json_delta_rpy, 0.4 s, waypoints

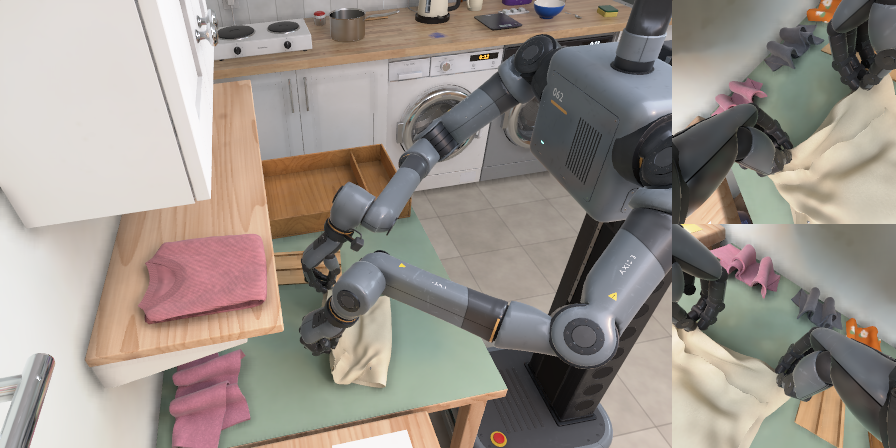R 617 -19 897, -19 11 -98, 97 -11 -20, 0, tips 17 45 120, 24 56 124, 6 56 123, -13 53 121. L 635 134 886, -22 -4 -97, -95 25 20, 0, tips 17 -44 121, 24 -57 124, 6 -53 122, -14 -43 57. Base. Camera 681 720 1699, -9 -76 -64, -99 16 -5

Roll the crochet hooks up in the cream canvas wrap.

{"right": {"position": {"x": -15.3, "y": 3.5, "z": 14.2}, "rotation": {"roll": 0.8, "pitch": 3.0, "yaw": -0.2}, "thumb": {"thumb_x": 3.2, "thumb_y": 15.7, "thumb_z": -8.0}, "index": {"index_x": -0.9, "index_y": -11.4, "index_z": -4.4}, "middle": {"middle_x": 0.0, "middle_y": -4.9, "middle_z": -2.1}, "ring": {"ring_x": -0.2, "ring_y": 0.8, "ring_z": 0.0}}, "left": {"position": {"x": -12.6, "y": 3.1, "z": 10.9}, "rotation": {"roll": 0.8, "pitch": 3.0, "yaw": -0.5}, "thumb": {"thumb_x": 3.3, "thumb_y": -17.9, "thumb_z": -8.2}, "index": {"index_x": -1.0, "index_y": 11.0, "index_z": -4.3}, "middle": {"middle_x": 0.0, "middle_y": 6.2, "middle_z": -3.4}, "ring": {"ring_x": 0.1, "ring_y": 0.0, "ring_z": -0.1}}}
